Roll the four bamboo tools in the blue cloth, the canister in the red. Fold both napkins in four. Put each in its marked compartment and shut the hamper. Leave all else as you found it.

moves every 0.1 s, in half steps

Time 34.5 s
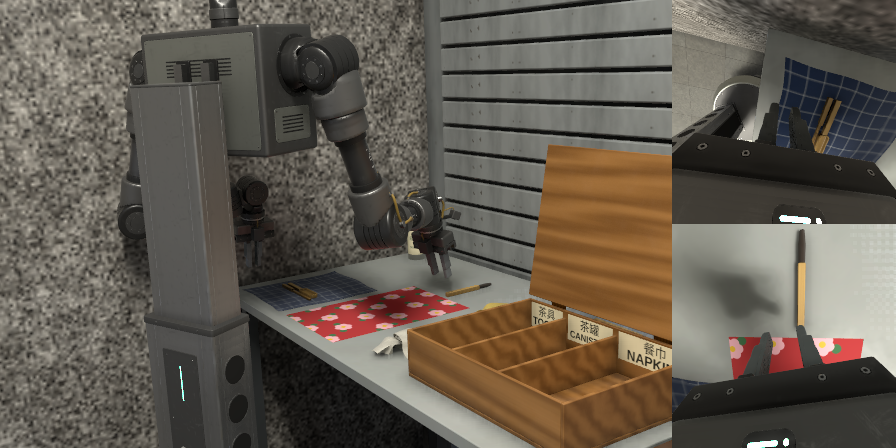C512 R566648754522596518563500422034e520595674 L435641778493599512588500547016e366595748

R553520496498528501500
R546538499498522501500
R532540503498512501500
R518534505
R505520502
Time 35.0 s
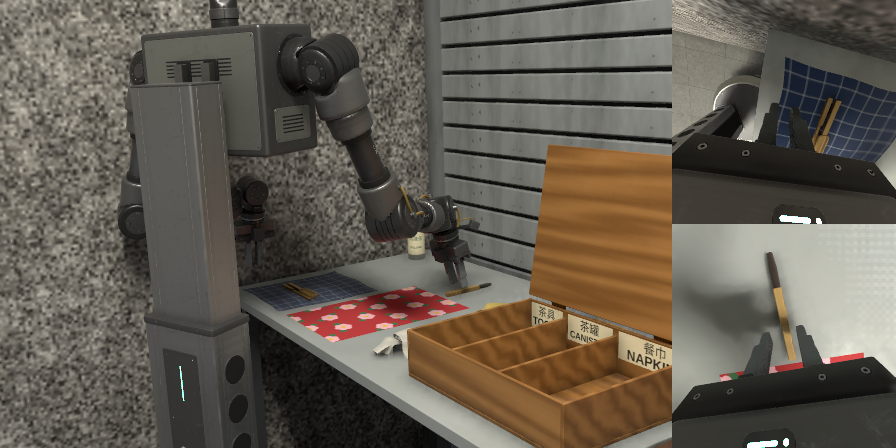C512 R576656754524596513549500413034e526592679 L435641778493599512588500547016e366595748

hold
hold
hold
hold
R501506502
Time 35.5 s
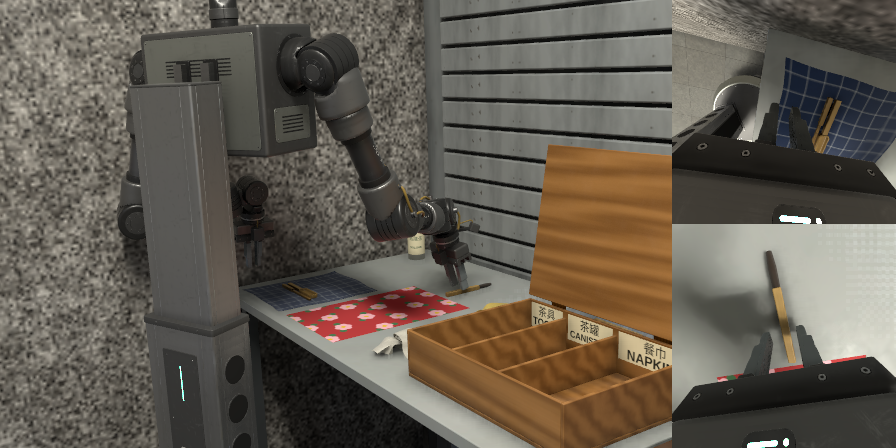C512 R576657754524596513550500413034e527592679 L435641778493599512588500547016e366595748

R502510504
R502512504
R502512504
R501510502
hold
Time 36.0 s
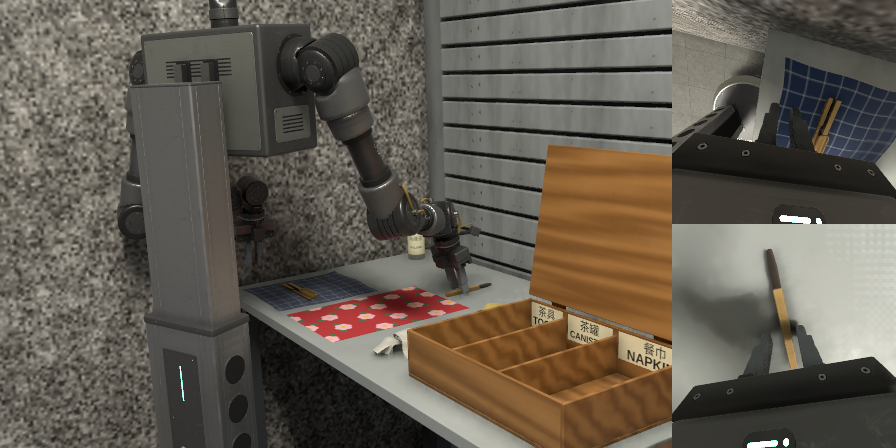C512 R576660755524596513549500413034e527591680 L435641778493599512588500547016e366595748

hold
hold
R499500498500500500466
hold
hold
hold
